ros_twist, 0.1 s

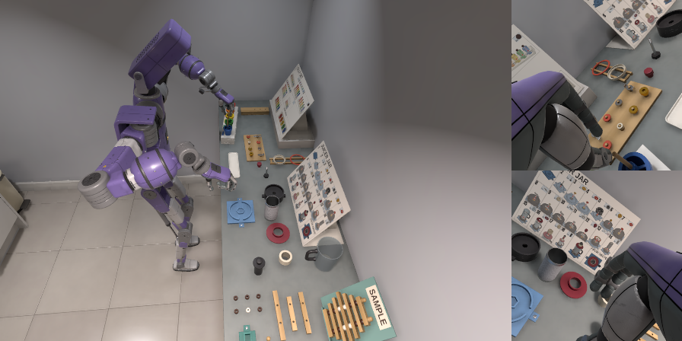R 292 -391 1193, 0 1 -100, 100 0 0, 56, tips 15 11 124, 24 82 125, 6 82 126, -10 40 66. L 339 274 1059, 8 -5 -100, -90 43 -9, 8, tips 15 -31 125, 15 -63 126, 7 -43 74, -10 -41 66. Base. Camera 310 -1147 2070, 10 69 -72, 99 -10 4

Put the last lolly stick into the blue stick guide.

right_twist: {linear: {x: 0.000, y: 0.000, z: 0.000}, angular: {x: 0.00, y: 0.00, z: 0.00}}
right_gripper: {position: 0.056}
right_thumb: {thumb_x: 0.000, thumb_y: 0.000, thumb_z: 0.000}
right_index: {index_x: 0.000, index_y: 0.000, index_z: 0.000}
right_middle: {middle_x: 0.000, middle_y: 0.000, middle_z: 0.000}
right_ring: {ring_x: 0.000, ring_y: 0.000, ring_z: 0.000}
left_twist: {linear: {x: -0.005, y: -0.004, z: 0.016}, angular: {x: 0.00, y: 0.00, z: 0.00}}
left_gripper: {position: 0.007}
left_thumb: {thumb_x: 0.000, thumb_y: 0.000, thumb_z: 0.000}
left_index: {index_x: 0.000, index_y: 0.000, index_z: 0.000}
left_middle: {middle_x: 0.000, middle_y: 0.000, middle_z: 0.000}
left_ring: {ring_x: 0.000, ring_y: 0.000, ring_z: 0.000}
cmd_vel: {linear: {x: 0.000, y: 0.000}, angular: {z: 0.00}}
